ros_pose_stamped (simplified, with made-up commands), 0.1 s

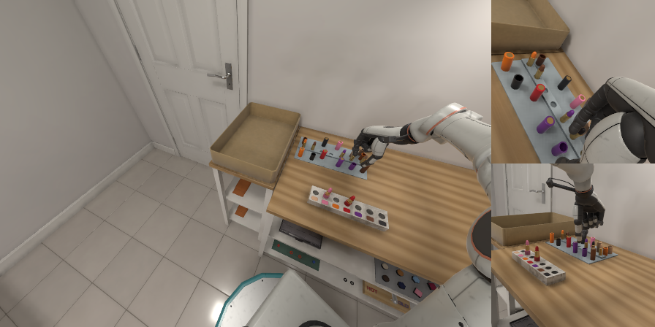R 680 224 97, -2 -1 -100, 62 78 -2, 24, tips 21 35 176, 21 99 178, 9 62 105, -14 57 94, -30 55 85. Base. Camera -3 213 611, 46 47 -75, 72 -70 0
pose: {position: {x: 0.6804, y: 0.2239, z: 0.0971}, orientation: {x: -0.329, y: -0.944, z: 0.010, w: 0.006}}
gripper: {position: 0.0240}
thumb: {thumb_x: 0.0214, thumb_y: 0.0349, thumb_z: 0.1764}
index: {index_x: 0.0215, index_y: 0.0987, index_z: 0.1783}
middle: {middle_x: 0.0090, middle_y: 0.0617, middle_z: 0.1051}
ring: {ring_x: -0.0140, ring_y: 0.0566, ring_z: 0.0942}
little: {little_x: -0.0302, little_y: 0.0553, little_z: 0.0846}
base: {forward: 0.0000, left: 0.0000, turn_left: 0.000}

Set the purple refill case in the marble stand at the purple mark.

pose: {position: {x: 0.6972, y: 0.2295, z: 0.0919}, orientation: {x: -0.320, y: -0.947, z: 0.002, w: 0.002}}
gripper: {position: 0.0242}
thumb: {thumb_x: 0.0210, thumb_y: 0.0353, thumb_z: 0.1764}
index: {index_x: 0.0209, index_y: 0.0986, index_z: 0.1783}
middle: {middle_x: 0.0088, middle_y: 0.0620, middle_z: 0.1047}
ring: {ring_x: -0.0141, ring_y: 0.0567, ring_z: 0.0942}
little: {little_x: -0.0298, little_y: 0.0552, little_z: 0.0846}
base: {forward: 0.0000, left: -0.0001, turn_left: 0.000}
